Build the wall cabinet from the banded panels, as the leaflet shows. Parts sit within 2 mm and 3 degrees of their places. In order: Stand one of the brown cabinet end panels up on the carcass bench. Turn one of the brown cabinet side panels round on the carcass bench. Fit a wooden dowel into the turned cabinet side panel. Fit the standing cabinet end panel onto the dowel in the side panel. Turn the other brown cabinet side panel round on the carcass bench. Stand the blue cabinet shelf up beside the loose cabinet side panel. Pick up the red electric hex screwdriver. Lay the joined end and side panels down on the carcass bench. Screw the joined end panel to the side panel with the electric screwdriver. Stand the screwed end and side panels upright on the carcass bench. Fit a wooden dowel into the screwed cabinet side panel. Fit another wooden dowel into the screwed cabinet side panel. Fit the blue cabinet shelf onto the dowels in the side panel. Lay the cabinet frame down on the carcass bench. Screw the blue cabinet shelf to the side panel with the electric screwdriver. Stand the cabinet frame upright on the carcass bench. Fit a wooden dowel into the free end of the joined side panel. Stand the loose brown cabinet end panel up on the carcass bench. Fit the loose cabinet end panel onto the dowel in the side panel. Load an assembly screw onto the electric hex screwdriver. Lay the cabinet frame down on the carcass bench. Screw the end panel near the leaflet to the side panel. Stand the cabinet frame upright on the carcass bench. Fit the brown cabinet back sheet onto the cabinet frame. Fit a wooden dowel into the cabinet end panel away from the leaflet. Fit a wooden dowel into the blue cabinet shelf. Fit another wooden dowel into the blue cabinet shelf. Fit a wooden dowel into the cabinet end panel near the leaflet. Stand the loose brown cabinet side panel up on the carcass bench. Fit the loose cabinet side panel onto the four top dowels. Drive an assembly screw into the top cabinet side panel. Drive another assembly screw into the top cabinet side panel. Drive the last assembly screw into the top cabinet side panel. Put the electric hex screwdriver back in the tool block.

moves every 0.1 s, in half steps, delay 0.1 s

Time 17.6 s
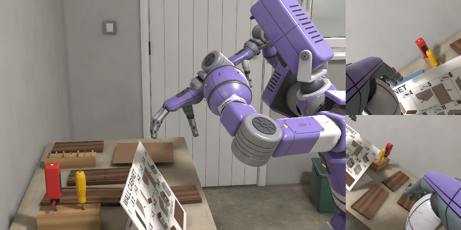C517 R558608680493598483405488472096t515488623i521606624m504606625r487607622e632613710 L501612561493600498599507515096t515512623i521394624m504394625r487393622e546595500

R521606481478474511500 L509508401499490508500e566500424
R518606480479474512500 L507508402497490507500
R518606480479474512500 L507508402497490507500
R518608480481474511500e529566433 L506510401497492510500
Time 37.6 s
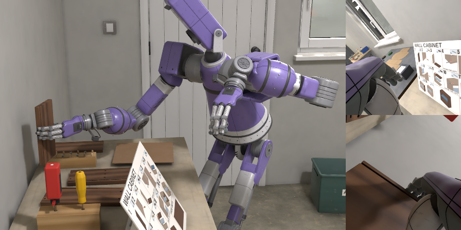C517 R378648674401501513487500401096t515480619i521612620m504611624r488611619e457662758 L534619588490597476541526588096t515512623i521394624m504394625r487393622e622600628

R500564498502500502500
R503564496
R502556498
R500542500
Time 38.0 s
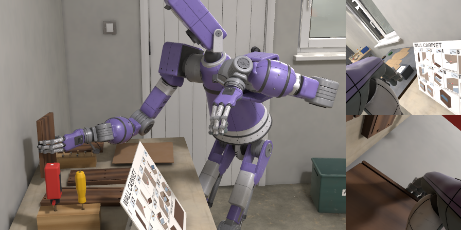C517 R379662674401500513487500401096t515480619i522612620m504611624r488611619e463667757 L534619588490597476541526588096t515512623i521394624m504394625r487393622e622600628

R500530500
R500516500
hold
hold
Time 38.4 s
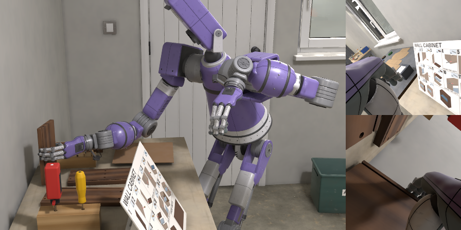C517 R378667674401500513487501401096t515480619i522612620m504611624r488611619e466669756 L534619588490597476541526588096t515512623i521394624m504394625r487393622e622600628

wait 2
R502502500500500498500
R504506501501500496500
hold
R502500500
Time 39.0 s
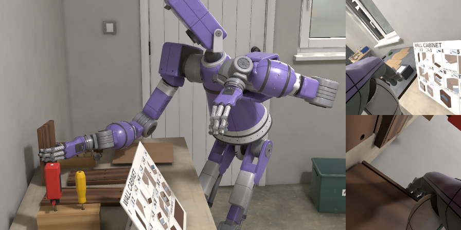C517 R379668674401501513487501401096t515480619i522612620m504611624r488611619e466669756 L534619588490597476541526588096t515512623i521394624m504394625r487393622e622600628

hold
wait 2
R500502500
R500504500
R500506500
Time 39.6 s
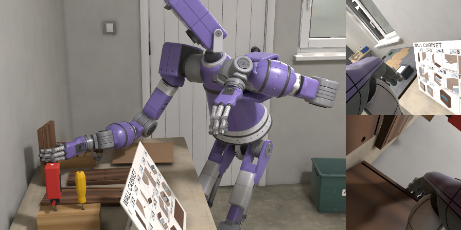C517 R379669674401501513487501401096t515480619i522612620m504611624r488611619e466669756 L534619588490597476541526588096t515512623i521394624m504394625r487393622e622600628

R500504500t495517504r500493503
R500504502
R500506502
R500500500m501489502r500490503
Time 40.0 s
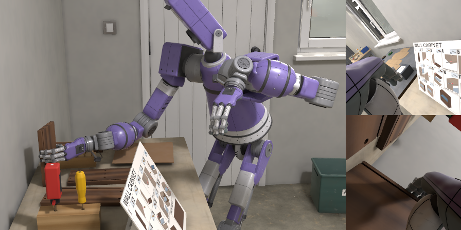C517 R379670674401501513487501401096t514481619i521612620m504611624r488611620e467669756 L534619588490597476541526588096t515512623i521394624m504394625r487393622e622600628

hold
hold
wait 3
Rt497515504i500490503r501491503
Rt499507502i500495502m500495501r500496501
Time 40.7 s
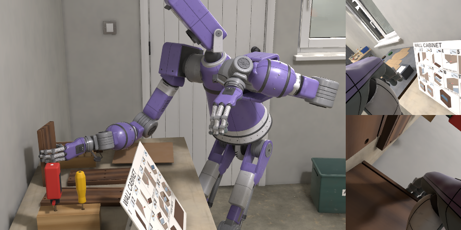C517 R379670674401501513487501401096t514480619i521611620m504611624r487610620e467669756 L534619588490597476541526588096t515512623i521394624m504394625r487393622e622600628

Rt500501500i500501500m500501500r500501500
Rt500499499i500501499m500501499r500501499
Rt499498499i500501499m500501499r500501499
Rt499498498i500501498m500502498r500502499
Rt499497498i500503498m500503498r500503498
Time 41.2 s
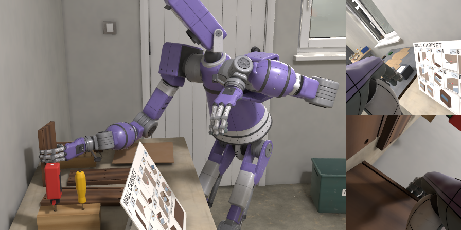C517 R379670674401501513487501401096t514478618i521614619m504613623r487613619e467669756 L534619588490597476541526588096t515512623i521394624m504394625r487393622e622600628

Rt500492494i500510493m500511492r500509493
Rt499492495i500510494m500510492
Rt501496497i500506496r500508494
Ri500501500m500502498
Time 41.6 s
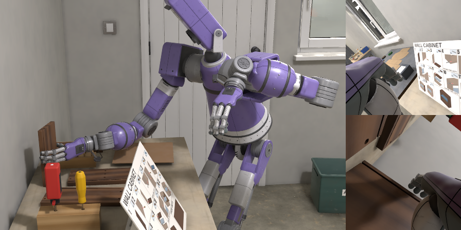C517 R379670674401501513487501401096t514470613i521623613m504623615r487621612e467669756 L534619588490597476541526588096t515512623i521394624m504394625r487393622e622600628

Ri500499501
hold
hold
R519500497t500503502i500496503m500496503r500497503
R540498495t500504503i500497502m500498501r500496503
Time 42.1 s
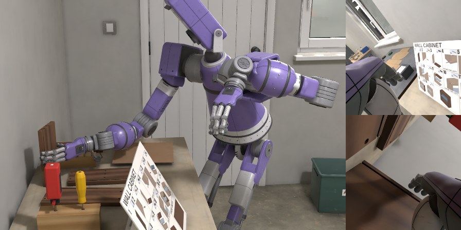C517 R379670674401501513487501401096t515470613i521623613m504624614r487624610e467669756 L534619588490597476541526588096t515512623i521394624m504394625r487393622e622600628

R550488495t500516507i500491504m500494501
R550474493t500502501i500499500m500499500
R544448492500500498500t500507503i500494503m500496502
R534430492499500494500t500494497i500503499m500501501
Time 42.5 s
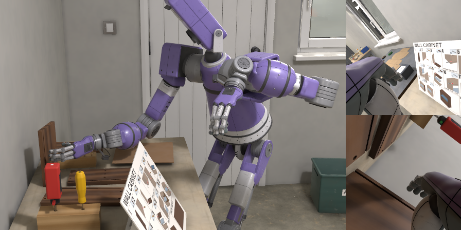C517 R389667673401501513487501401096t515480618i521616617m504619616r487620613e470671757 L534619588490597476541526588096t515512623i521394624m504394625r487393622e622600628

R527444483497498481500t500503501i500499500m500500501
R527476474497498469500t500495497i500504498m500502500
R526494468498498463500t500496498
R520506469496498463500
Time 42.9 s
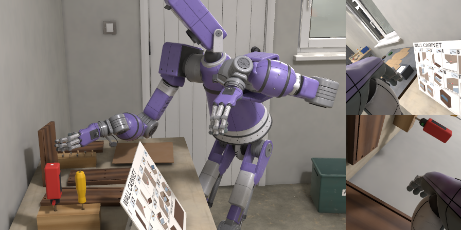C517 R396656669402515512488502401096t515479617i521617616m504619617r487620613e467669754 L534619588490597476541526588096t515512623i521394624m504394625r487393622e622600628

R518508469494498462500
R517510471496498463500
R518510469496496463500
R518510469496496463500
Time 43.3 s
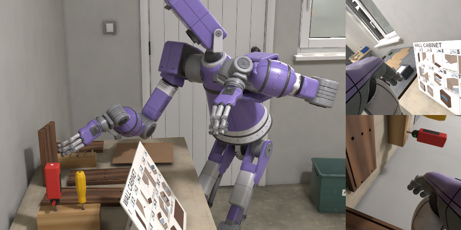C517 R401659662410542510490502400096t515475615i521619616m504620617r487620613e465667745 L534619588490597476541526588096t515512623i521394624m504394625r487393622e622600628

R517510471497498461500
R515510472497498461500
R515512470496498463500
R515512470496498463500
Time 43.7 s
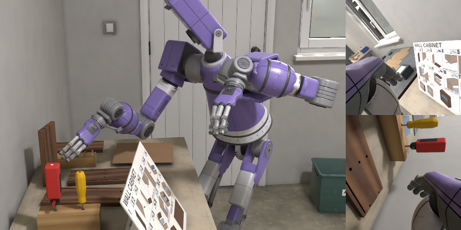C517 R405662655426567506494502400096t515474615i521619616m504620617r487620613e464664736 L534619588490597476541526588096t515512623i521394624m504394625r487393622e622600628

R516512468496498463500
R516512468495498460500
R515512470494498462500e480474478
R515512470496498463500e475472483
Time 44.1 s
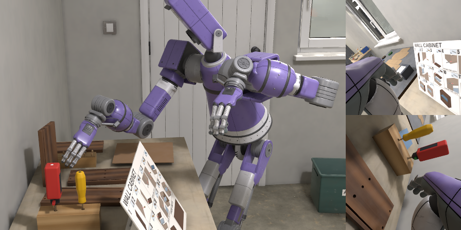C517 R409666648448586503496501400096t515474615i521619616m504620617r487620613e463660727 L534619588490597476541526588096t515512623i521394624m504394625r487393622e622600628

R513512470496496463500e481470478
R515514470496496463500e481470480
R515514470497498461500e483470479
R515520472496498463500e485472479
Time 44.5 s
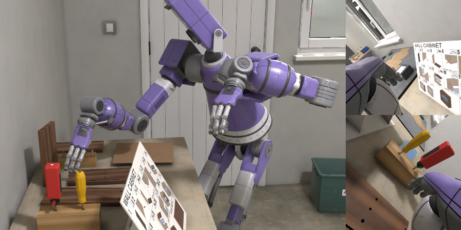C517 R414669641474597500498500400096t515474615i521619616m504620617r487620613e458653723 L534618588490596476540526588096t515512623i521394624m504394625r487393622e622600628

R513536474495498469500e490480488
R509556481496500475500e497492491
R504558489499500486500e505504495
R501544496
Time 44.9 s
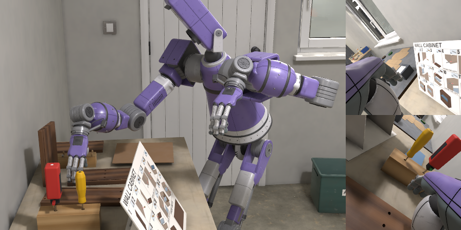C517 R418677636499600498499498400096t515474615i521619616m504620617r487620613e456649719 L534619588490597476541526588096t515512623i521394624m504394625r487393622e622599628

R500524500
R500508502
hold
R500500500
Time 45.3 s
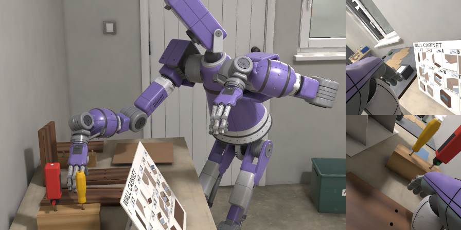C517 R418684635500600498499498400096t515474615i521619616m504620617r487620613e457650719 L534619588490597476540526588096t515512623i521394624m504394625r487393622e622600628

R500502500t500499499i500501499m500501499r500501499
R500514500
R502526500e499502508
R502534498e496502511
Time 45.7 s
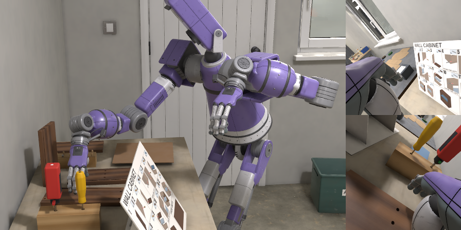C517 R418686635500600498499498400096t515475615i521620615m504621616r487621612e457650719 L534619588490597476541526588096t515512623i521394624m504394625r487393622e622600628

R502534500498500500500e498504510
R502532500e503508505
R500528500
R500526500
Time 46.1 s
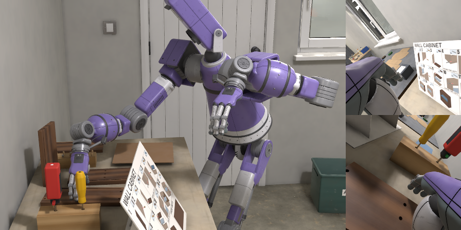C517 R418693635500600497499497400096t514474614i521620615m504621616r487621612e457651721 L534619588490597476541526588096t515512623i521394624m504394625r487393622e622600628

R500520500
R500512500
hold
hold
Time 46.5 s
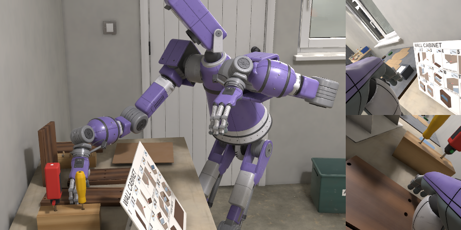C517 R418696635500600497499497400096t514474614i521620615m504621616r487621612e458652721 L534619588490597476541526588096t515512623i521394624m504394625r487393622e622600628

Rt501502502i500499501m500497502r500498502
R500504500t501503502m500499500
R500506500t501514506i500494503m500496501
R502506500t500501500i500499500m500499500
R502506498t500509503i500495502m500497501r500495503
R500508498502500500500t501518506i500491504m500494502
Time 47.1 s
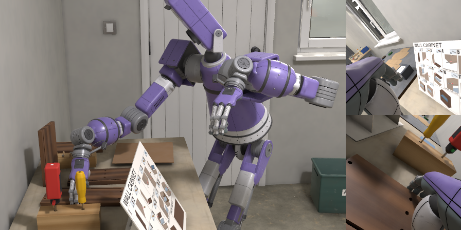C517 R418697635500600497499497400096t515480618i521616617m504618617r487619614e458652721 L534619588490597476541526588096t515512623i521394624m504394625r487393622e622600628

R500508500t501520507i500490504
R500512500t501517505m500496502r500498501
R500502500t500513504i499494503m500498502r500498501
Rt500511503i499496502
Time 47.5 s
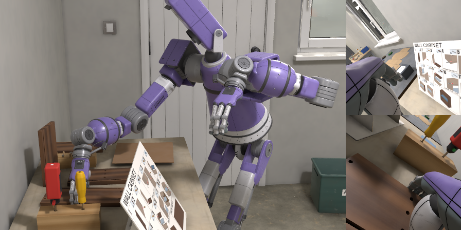C517 R418698635500600498499498400096t515481619i521614618m504614619r487615617e458652720 L534618588490596476541526588096t515512623i521394624m504394625r487393622e622600628

Rt499510503i500494502m500497501r500498501
R500502500t499512504i500493503
Rm500497501
Rr501498501
Rt499516504i500491504m500496502
Rt499520505i500489504m500494502r500497501
Rt499521505i500488504r500496501
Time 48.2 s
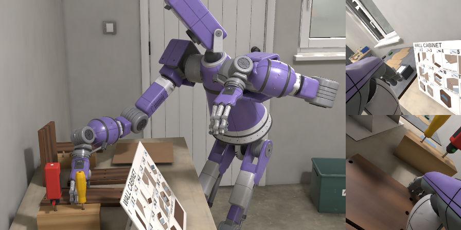C517 R418697635500600498499498400096t515482619i521614619m504613621r487613618e458652720 L534619588490597476541526588096t515512623i521394624m504394625r487393622e622600628

Rt499523505i499487505m500493502
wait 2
Ri500487504
hold
R500498500
R500492500
R500488500
R500484500
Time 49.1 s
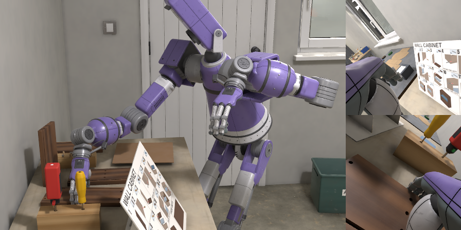C517 R419697635500600498499498400096t515483620i521613619m504613621r487613618e458652721 L534619588490597476541526588096t515512623i521394624m504394625r487393622e622600628

hold
hold
R498492500t499522504i500488504m501494501r500496502
R498480498
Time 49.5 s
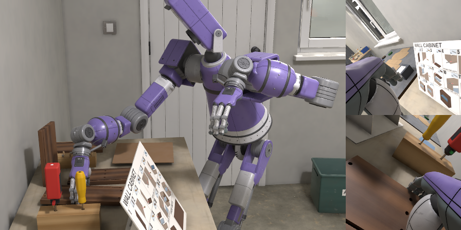C517 R419695635500600498499498400096t515483620i521613619m504613621r487613618e458652721 L534619588490597476541526588096t515512623i521394624m504394625r487393622e622600628

R500468498
R500454500t498521504r500493502
R502446502498500502500
R511438506498496502500
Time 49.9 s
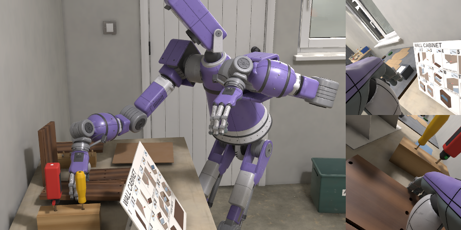C517 R418689635500600498499498400096t515484620i521614619m504613621r487613618e457651721 L534619588490597476541526588096t515512623i521394624m504394625r487393622e622600628

R528438513497490504500
R556450526492482509500
R580470539488474510500
R588480544488468512500
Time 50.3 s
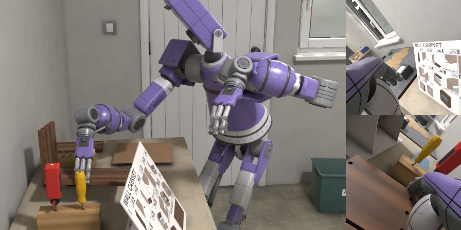C517 R425677638496600494507494400096t515484620i521614619m504613621r487613618e456653726 L534619588490597476541526588096t515512623i521394624m504394625r487393622e622600628

R588482542488468512500
R592484543488468512500
R590482542488468510500
R590482542488468512500
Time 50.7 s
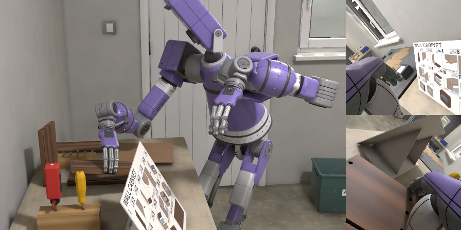C517 R444673647489598482531486406096t515483620i521614619m504613621r487613618e461663739 L534619588490597476541526588096t515512623i521394624m504394625r487393622e622600628

R590484542488466512500
R582486539490466510500e518516536
R577490534494466509500e514512525
R568494526499464506500
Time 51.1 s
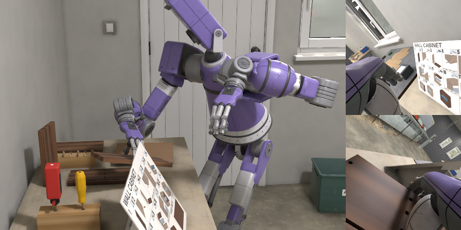C517 R463669656486594470555482418096t515483620i521614619m504613621r487613618e465667749 L534619588490597476541526588096t515512623i521394624m504394625r487393622e622600628

R561500521501464504500
R549504513506464503500i499487504m500495500r501493503
R537508507510466502500
R532510502512466500500
